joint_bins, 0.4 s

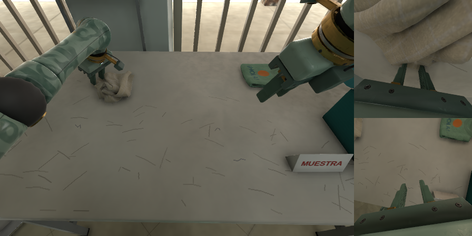R joints 140 55 -100 130 -109 95 24, 462 -189 197, 32 12 -94, 37 -93 1, 34. L joints 92 13 -60 33 70 -104 -71, 750 313 16, 21 35 -91, -87 48 -1, 31. Torso joints 187. Base. Head 0 50. Camera 213 0 414, 64 0 -77, 0 -100 0

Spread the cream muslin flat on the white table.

128 128 128 128 128 128 128 79 127 130 128 133 128 126 131 60 128 128 128 128 128 128
